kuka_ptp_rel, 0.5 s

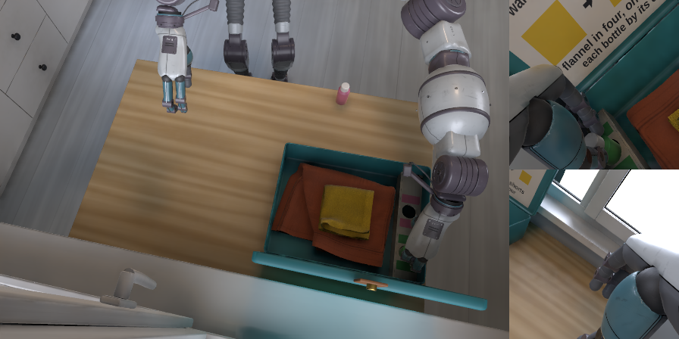R joints 147 54 -121 134 45 -73 98, 657 -180 1008, 18 -3 -98, 98 -12 18, 65, tips 21 16 153, 30 101 155, 6 101 155. L joints 99 33 -58 45 70 -55 -19, 1028 388 859, 5 9 -100, -93 37 -1, 15, tips 22 -38 153, 30 -74 155, 6 -74 154. Torso joints 409. Camera 1217 38 1873, -37 -4 -93, 0 100 -4

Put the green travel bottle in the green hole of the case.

R: PTP_REL {A1 -0.03, A2 -0.06, A3 0.00, A4 -0.07, A5 0.02, A6 0.02, A7 -0.01}
L: PTP_REL {A1 -0.55, A2 -0.36, A3 0.23, A4 -0.84, A5 0.06, A6 0.69, A7 -0.70}
L: GRIP(0.6)
